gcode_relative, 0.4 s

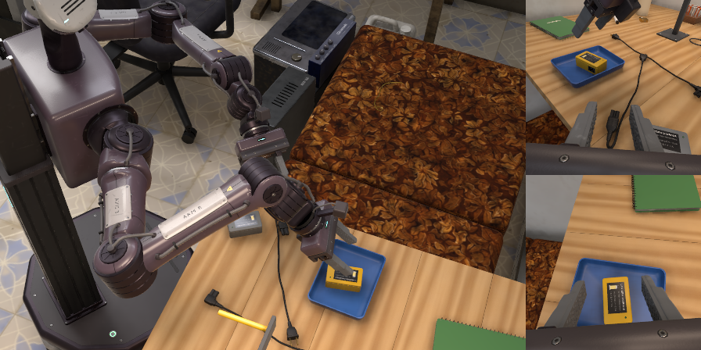R 358 -624 112, 48 -43 -76, -67 -74 -1, 65. L 337 -392 97, -16 -90 -40, -98 17 0, 38. Camera -206 -1194 1386, 33 52 -79, 84 -54 0

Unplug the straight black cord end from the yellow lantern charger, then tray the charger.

T1 G91 G1 X-3.7 Y3.2 Z10.5
